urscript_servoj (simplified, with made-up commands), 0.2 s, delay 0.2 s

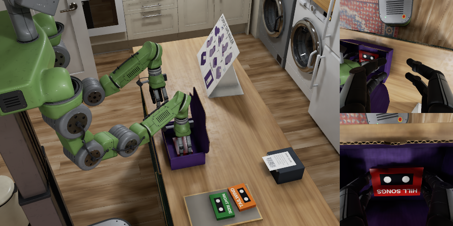R joints -25 6 48 41 40 -117 -17, 519 30 893, 0 0 -100, 14 99 0, 102, tips 19 -58 147, 18 60 148, -18 60 148, -18 -58 148. L joints 5 -18 75 60 84 -162 -16, 478 203 1024, 0 -20 -98, -1 98 -20, 43, tips 18 29 147, 18 -29 147, -18 -29 147, -18 29 147. Torso joints 800. Base. Camera 125 -1077 2112, 22 72 -66, 94 -34 -5
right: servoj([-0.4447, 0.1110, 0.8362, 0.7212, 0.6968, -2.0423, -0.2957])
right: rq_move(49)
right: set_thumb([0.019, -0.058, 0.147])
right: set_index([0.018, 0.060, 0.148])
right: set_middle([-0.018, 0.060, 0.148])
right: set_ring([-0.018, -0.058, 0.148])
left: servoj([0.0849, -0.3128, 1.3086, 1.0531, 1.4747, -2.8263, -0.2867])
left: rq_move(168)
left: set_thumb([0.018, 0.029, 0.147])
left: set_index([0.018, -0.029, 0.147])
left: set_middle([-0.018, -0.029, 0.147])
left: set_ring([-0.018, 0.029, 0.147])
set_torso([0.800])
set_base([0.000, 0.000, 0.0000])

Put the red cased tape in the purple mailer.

right: servoj([-0.4442, 0.1092, 0.8270, 0.7254, 0.6873, -2.0250, -0.3049])
right: rq_move(39)
right: set_thumb([0.019, -0.061, 0.147])
right: set_index([0.018, 0.063, 0.148])
right: set_middle([-0.018, 0.063, 0.148])
right: set_ring([-0.018, -0.061, 0.148])
left: set_middle([-0.018, -0.030, 0.147])
left: set_ring([-0.018, 0.030, 0.147])
set_base([0.000, 0.000, -0.0002])
